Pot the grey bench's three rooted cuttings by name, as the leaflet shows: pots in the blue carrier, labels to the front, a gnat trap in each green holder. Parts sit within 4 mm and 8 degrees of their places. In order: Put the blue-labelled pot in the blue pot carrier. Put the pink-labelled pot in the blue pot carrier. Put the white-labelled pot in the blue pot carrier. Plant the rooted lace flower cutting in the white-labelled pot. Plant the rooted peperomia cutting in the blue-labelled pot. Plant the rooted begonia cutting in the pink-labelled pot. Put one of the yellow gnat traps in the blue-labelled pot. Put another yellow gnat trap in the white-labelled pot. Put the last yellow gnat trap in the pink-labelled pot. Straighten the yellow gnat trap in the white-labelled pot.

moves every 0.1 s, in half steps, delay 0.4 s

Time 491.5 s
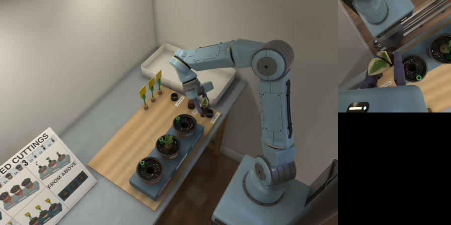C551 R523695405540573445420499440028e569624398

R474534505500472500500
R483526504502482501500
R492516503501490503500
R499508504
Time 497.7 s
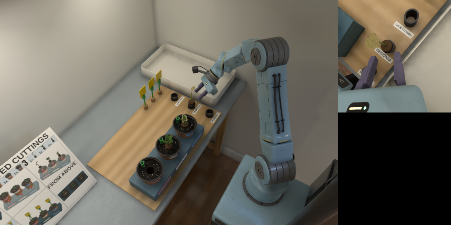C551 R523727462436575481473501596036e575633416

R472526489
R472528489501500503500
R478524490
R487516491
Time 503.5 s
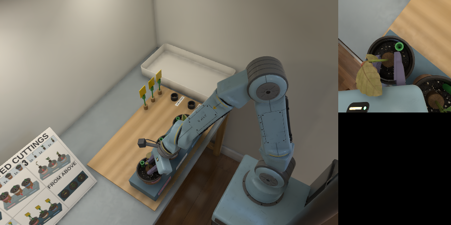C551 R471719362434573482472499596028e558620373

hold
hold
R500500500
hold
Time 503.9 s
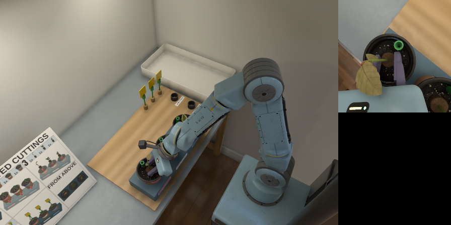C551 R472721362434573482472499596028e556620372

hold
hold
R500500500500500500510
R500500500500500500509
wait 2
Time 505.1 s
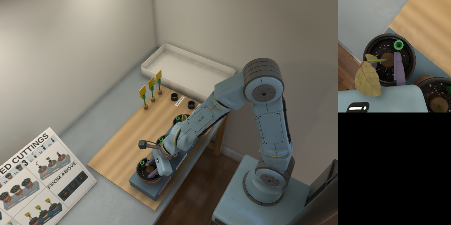C551 R472721362434573482472499596037e556620372

R530462512
R524468516501498498500
R511478517503496497500
R504482519504496495500
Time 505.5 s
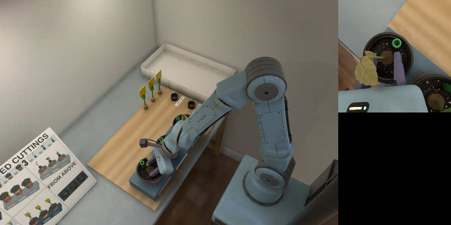C551 R473719363434573482472499596037e559619373

R504484519504494495500
R503484520504494495500
R503484520504496495500
R503482520504496495500
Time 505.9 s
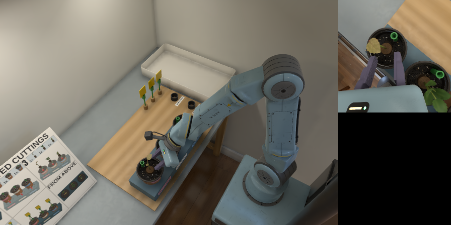C551 R478712366435574482471498596037e568617372

R503482525505492493500
R497482542506488490500e493500497
R491480557509486487500e482504502
R489480562512484485500e477506508
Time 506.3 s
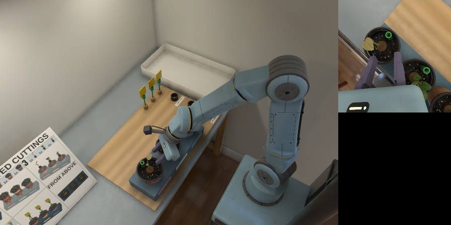C551 R479708371439577481467497594037e571616369

R487480579515478482500e465510519
R482480602519470473500
R479484621523466468500
R478490629525464469500
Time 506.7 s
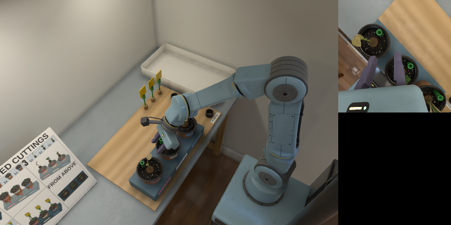C551 R478704379446582480459495591037e569616369

R478498629525464469500
R479506627522466470500
R483510618521470474500
R487512606517474479500
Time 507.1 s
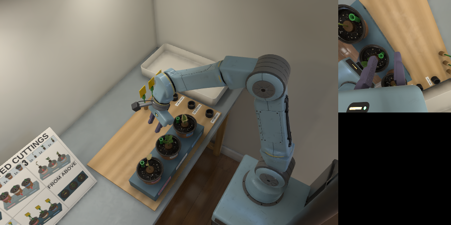C551 R474700400466593483440492579037e559620376

R490510586513480483500
R493510568509486488500
R497506548507492492500
R498504533506494496500
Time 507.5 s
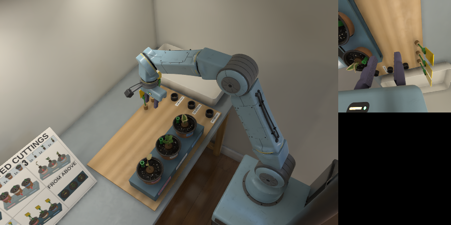C551 R470700427490599494420496560037e543630389

R499502519
R499502508
hold
hold
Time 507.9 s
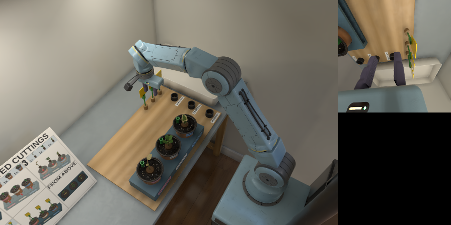C551 R469701443501600501414500551037e535638397

R493498506500500500487
R483498515500502500500
R468502528500504500500
R458506537498504499500
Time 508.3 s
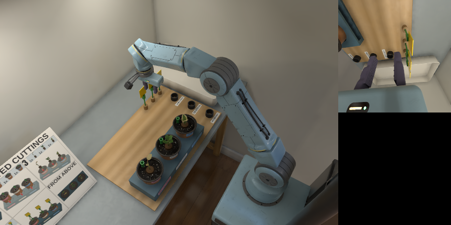C551 R468702445501600502413500550037e534640398

R464528533498504499500
R476552523499504502500
R489564511
R499566504
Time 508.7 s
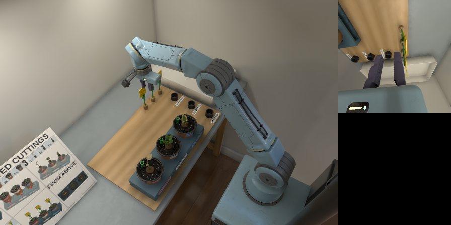C551 R465701449501600502414500551024e530644401

R503556499
R503544499
R503530499
R503518499
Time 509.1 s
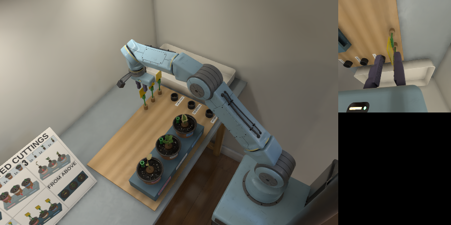C551 R459711454501600501415501553024e524653406

R503508499
hold
hold
hold
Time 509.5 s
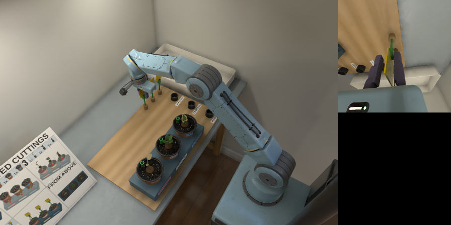C551 R459721454501600501415500553024e524654407

hold
R500500500500500500476
hold
hold
hold
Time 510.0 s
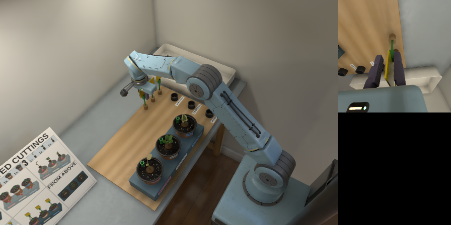C551 R460722454501600501415500553024e524654407

hold
hold
R498498499
R498492499
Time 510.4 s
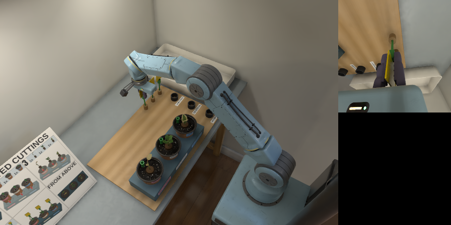C551 R460722454501600501415500553011e524654407

R498480499
R500464500
R503446497
R515434484
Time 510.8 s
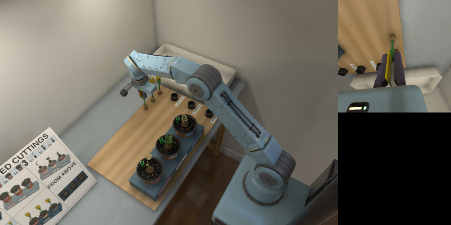C551 R460722454501600501415501553010e524654407

R533432470
R555434453
R571440439498502499500
R579446430496502500500e582422448
